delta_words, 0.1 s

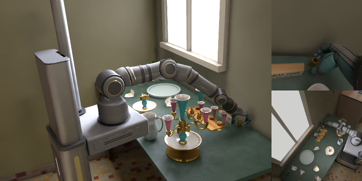R 486 734 1256, 8 94 33, 97 0 -25, 37, tips 13 15 104, 20 64 105, 5 65 105. Base. Camera 761, -3 38 92, 100 7 0

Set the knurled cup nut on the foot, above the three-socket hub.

R down 2 close 5t500502500i500498500m500498500 B500500500
